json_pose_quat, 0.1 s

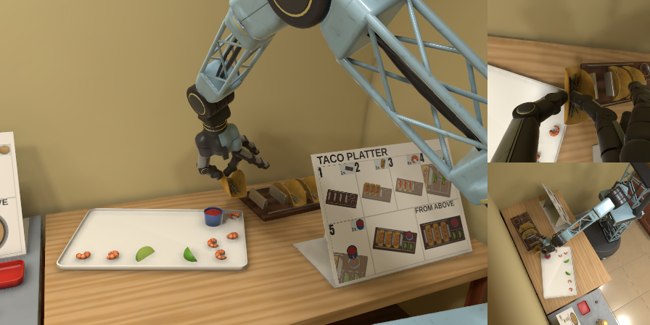R 853 256 1003, 43 -22 -88, 3 -97 26, 0, tips 0 -13 176, 30 110 167, 0 10 178, -30 115 165. Camera -207 509 1461, 89 -26 -37, -27 -96 4
{"arm": {"position": [0.853, 0.256, 1.003], "rotation": [0.122, 0.967, 0.045, 0.218], "gripper": 0.000, "thumb": [0.000, -0.013, 0.176], "index": [0.030, 0.110, 0.167], "middle": [0.000, 0.010, 0.178], "ring": [-0.030, 0.115, 0.165]}}

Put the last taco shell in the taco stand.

{"arm": {"position": [0.869, 0.195, 1.002], "rotation": [0.117, 0.964, 0.088, 0.224], "gripper": 0.001, "thumb": [0.000, -0.011, 0.175], "middle": [0.000, 0.005, 0.177], "ring": [-0.030, 0.116, 0.164]}}
